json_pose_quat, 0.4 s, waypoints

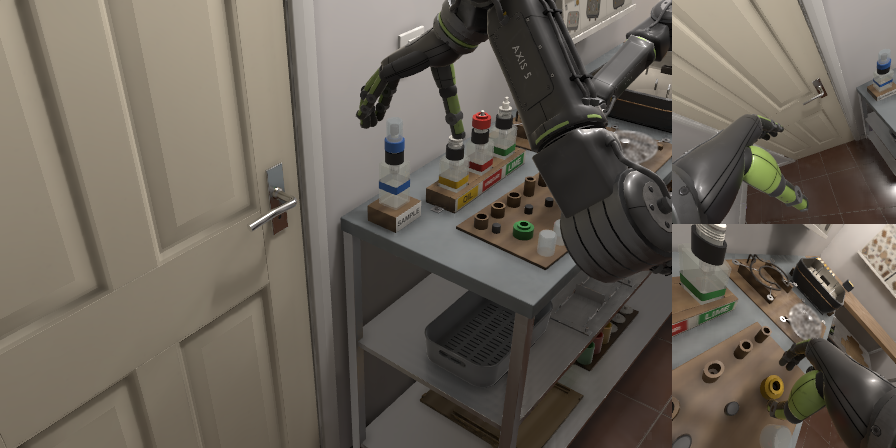R 372 -304 70, -1 0 -100, 0 -100 0, 54, tips 15 12 124, 24 81 125, 7 82 125, -10 40 66, -21 40 59. L 462 338 443, 0 0 -100, -100 0 0, 96, tips 15 12 123, 21 -106 124, 4 -106 125, -13 -107 122, -28 -104 102. Base. Camera 104 1101 831, 45 -71 -54, -85 -52 -4
{"right": {"position": [0.372, -0.304, 0.070], "rotation": [0.002, 1.000, -0.002, -0.004], "gripper": 0.054, "thumb": [0.015, 0.012, 0.124], "index": [0.024, 0.081, 0.125], "middle": [0.007, 0.082, 0.125], "ring": [-0.010, 0.040, 0.066], "little": [-0.021, 0.040, 0.059]}, "left": {"position": [0.462, 0.338, 0.443], "rotation": [0.002, 0.707, -0.707, 0.000], "gripper": 0.096, "thumb": [0.015, 0.012, 0.123], "index": [0.021, -0.106, 0.124], "middle": [0.004, -0.106, 0.125], "ring": [-0.013, -0.107, 0.122], "little": [-0.028, -0.104, 0.102]}, "base": [0.000, 0.000, 0.000]}

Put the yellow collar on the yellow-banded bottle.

{"right": {"position": [0.362, -0.303, 0.063], "rotation": [0.001, 1.000, -0.005, -0.005], "index": [0.023, 0.081, 0.125]}, "left": {"position": [0.463, 0.339, 0.442]}}
